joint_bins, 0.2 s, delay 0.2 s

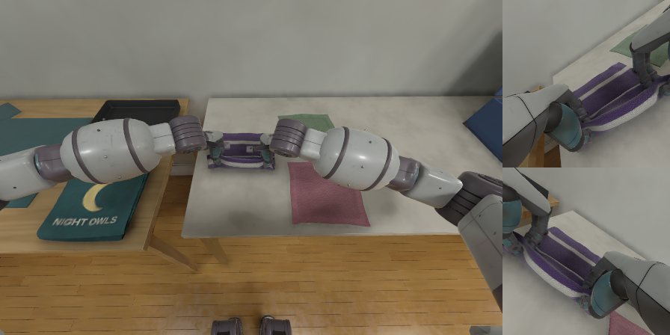R joints 75 42 -71 120 31 -82 69, 633 -58 47, -7 4 -100, 100 7 -7, 7, tips 24 47 152, 30 74 154, 6 75 153. L joints 84 51 -81 120 36 -71 71, 646 129 49, -6 -4 -100, -100 7 6, 6, tips 22 -45 152, 29 -72 153, 6 -73 153. Torso joints 473. Base. Head 0 54. Camera 193 0 624, 58 0 -81, 0 -100 0

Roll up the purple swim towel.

132 125 130 121 143 124 123 0 128 128 128 128 128 128 129 127 128 132 126 130 122 144 124 121 0 128 128 128 128 128 128 128 128 128 128 128 128 128 128 128
